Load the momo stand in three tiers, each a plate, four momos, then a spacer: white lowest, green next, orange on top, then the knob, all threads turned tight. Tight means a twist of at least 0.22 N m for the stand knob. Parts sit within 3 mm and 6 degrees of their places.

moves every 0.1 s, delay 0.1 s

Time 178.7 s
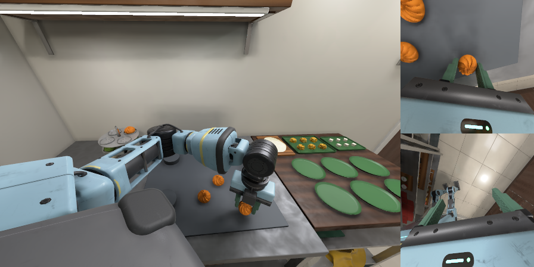C531 R598541186500600500566501424110e569500115 L534609311501600500589500455041e467565345 E549532

L459483517e457486509
L453485519
L452485519
L452485519
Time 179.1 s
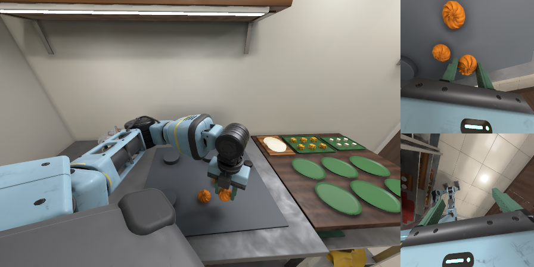C531 R598541186500600500566501425110e569500115 L516601318501600500589499455041e449559348 E549532

L453486519
L452486519
L452485519
L452485519
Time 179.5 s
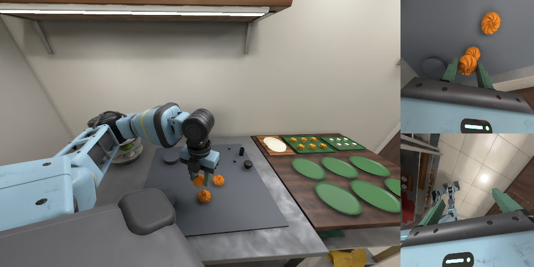C531 R598541186500600500566501425110e569500115 L495595326501600500589499455041e424554346 E549532

L453486519
L452486519501500501500
L452487519
L452488519
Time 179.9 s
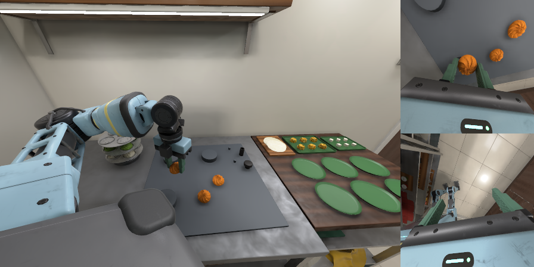C531 R598541186500600500566501424110e569500115 L474588335500600501589500455041e401547336 E549532

L452489520e461488464
L451490520e465492463
L451491520e470494464
L451492520
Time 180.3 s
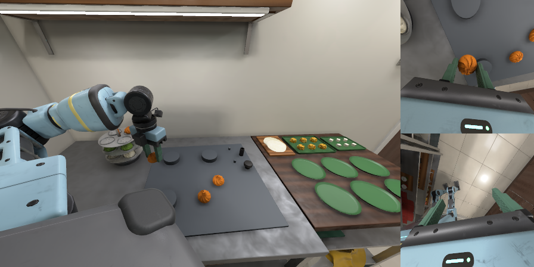C531 R598541186500600500566501424110e569500115 L453584344500600501589500455041e383542320 E549532

L451492520
L451493519
L451493519e487498475
L451494520
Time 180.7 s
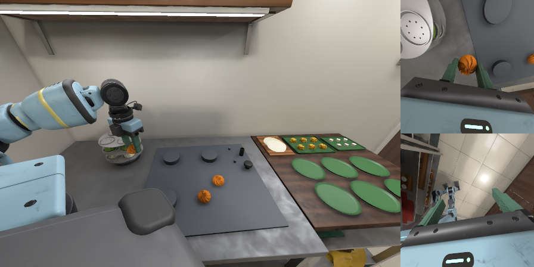C531 R598541186500600500566501424110e569500115 L432581352500600501589500455041e374539305 E549532

L451494520e493490482
L451493520e495487485
L452493520e497493490
L453493519e499498496
